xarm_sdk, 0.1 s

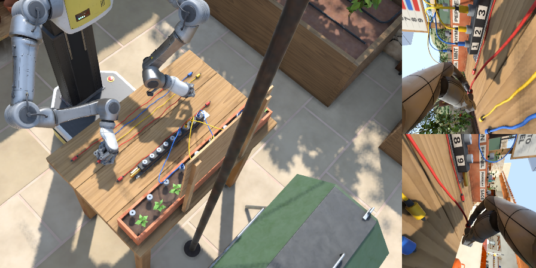R 555 -355 56, -4 -77 -64, 100 -7 2, 0, tips 18 40 122, 19 64 123, 7 49 67, -11 47 60. L 555 193 55, -8 76 -64, -99 -14 -3, 0, tips 18 -41 122, 19 -64 124, 7 -49 67, -11 -47 60. Base. Camera 1229 -707 1708, -25 41 -88, 72 68 11
right.set_servo_cartesian([554.6, -354.7, 55.6, 178.0, 50.0, 84.5])
right.set_gripper_position(0)
right.move_thumb(18.0, 40.3, 121.9)
right.move_index(19.0, 63.9, 123.4)
right.move_middle(7.0, 48.7, 67.4)
right.move_ring(-10.9, 46.7, 60.0)
left.set_servo_cartesian([554.8, 193.3, 55.5, -177.1, 50.1, -79.9])
left.set_gripper_position(0)
left.move_thumb(18.1, -40.9, 121.9)
left.move_index(19.2, -64.5, 124.1)
left.move_middle(7.2, -49.1, 67.3)
left.move_ring(-10.9, -46.8, 60.3)
base.move(0.0, 0.0, 0.0)

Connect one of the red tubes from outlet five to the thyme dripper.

right.set_servo_cartesian([565.4, -343.9, 81.6, 176.2, 42.0, 81.3])
right.move_thumb(19.0, 52.3, 116.7)
right.move_index(20.9, 52.7, 118.1)
right.move_middle(7.1, 48.7, 67.5)
right.move_ring(-10.9, 46.7, 60.1)
left.set_servo_cartesian([565.3, 199.7, 81.9, -174.6, 41.5, -75.1])
left.move_thumb(19.2, -53.2, 116.7)
left.move_index(21.2, -51.3, 117.8)
left.move_ring(-10.9, -46.8, 60.4)
